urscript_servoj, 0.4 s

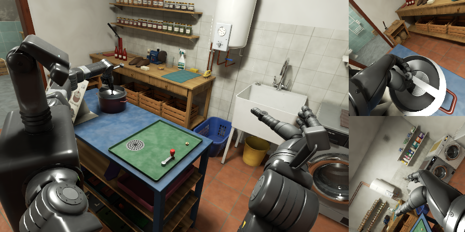R joints 52 68 -5 103 -81 43 -96, 488 -331 1399, 35 92 15, 93 -36 1, 96, tips 15 -12 123, 21 106 124, 4 106 125, -13 107 122, -28 104 102. L joints 113 80 -114 45 66 -63 66, 370 845 1029, 17 2 -98, 2 -100 -2, 26, tips 15 -27 124, 24 -67 126, 7 -68 125, -10 -40 66, -21 -39 59. Torso joints 314. Base. Camera 79 -562 1591, 45 75 -48, 88 -47 8
servoj([0.9058, 1.1803, -0.0875, 1.7907, -1.4141, 0.7424, -1.6687]) # right
rq_move(0) # right
set_thumb([0.015, -0.012, 0.123]) # right
set_index([0.021, 0.106, 0.124]) # right
set_middle([0.004, 0.106, 0.125]) # right
set_ring([-0.013, 0.107, 0.122]) # right
set_little([-0.028, 0.104, 0.102]) # right
servoj([1.9733, 1.3986, -1.9959, 0.7918, 1.1444, -1.0949, 1.1559]) # left
rq_move(186) # left
set_thumb([0.015, -0.027, 0.124]) # left
set_index([0.024, -0.067, 0.126]) # left
set_middle([0.007, -0.068, 0.125]) # left
set_ring([-0.010, -0.040, 0.066]) # left
set_little([-0.021, -0.039, 0.059]) # left
set_torso([0.314])
set_base([0.000, 0.000, 0.0000])

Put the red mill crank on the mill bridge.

servoj([1.9745, 1.4019, -1.9952, 0.8034, 1.1384, -1.0989, 1.1642]) # left
rq_move(187) # left
set_index([0.024, -0.068, 0.126]) # left
set_middle([0.007, -0.067, 0.125]) # left
set_little([-0.021, -0.039, 0.060]) # left
set_base([0.000, 0.000, -0.0003])
